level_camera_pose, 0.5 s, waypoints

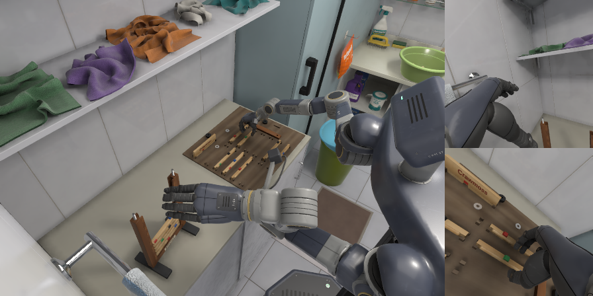R 138 1011 1144, 1 100 0, -79 0 61, 38, tips 15 20 125, 24 73 125, 6 73 125, -10 40 66, -21 39 60. L -65 532 380, -55 71 44, 83 52 20, 96, tips 15 12 123, 21 -106 124, 4 -106 125, -13 -107 122, -28 -104 102. Base. Camera 1852, 0 70 71, 100 0 0
R534753536501600500421500561038t500500500i500500500m500500500r500500500l500500500 L484633345445571544583552520096t500500500i500500500m500500500r500500500l500500500 B500500500

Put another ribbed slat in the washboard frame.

R534760536500600500421500561021t500509500i500491500m500491500
